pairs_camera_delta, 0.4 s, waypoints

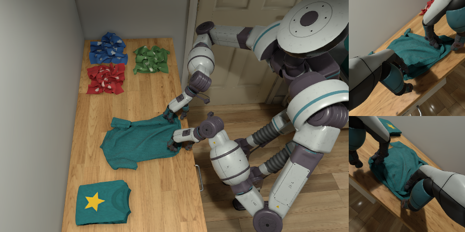R 14 11 1491, -4 61 79, -94 23 -23, 36, tips 22 30 153, 30 86 155, 6 87 154. L 35 153 1385, -5 61 79, 99 11 -2, 36, tips 22 -30 153, 30 -86 154, 6 -86 154. Base. Camera 2019, 5 -61 -79

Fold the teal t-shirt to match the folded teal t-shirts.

R: position x=+0 y=-32 z=-36 rotation rx=+0.0 ry=-1.0 rz=-1.1 grip=-1 thumb thumb_x=+0 thumb_y=+0 thumb_z=+0 index index_x=+0 index_y=+1 index_z=+0 middle middle_x=+0 middle_y=+1 middle_z=+0 | L: position x=+5 y=-29 z=-37 rotation rx=+0.0 ry=+0.9 rz=+1.3 grip=+1 thumb thumb_x=+0 thumb_y=+0 thumb_z=+0 index index_x=+0 index_y=-1 index_z=+0 middle middle_x=+0 middle_y=+0 middle_z=+0 | base forward=+0 left=+0 turn_left=+0.0
